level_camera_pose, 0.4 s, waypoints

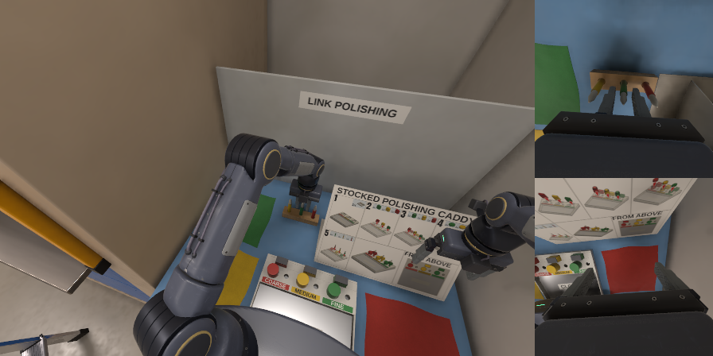R 430 534 207, 0 100 1, 95 0 -32, 110. L 139 704 511, 0 100 0, 95 0 -32, 29. Base. Camera 786, 0 73 69, 100 0 0
R608633302500600501595500468110 L535676378500600500595500468029 B500500500

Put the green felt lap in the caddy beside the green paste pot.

R607633302 L535681378
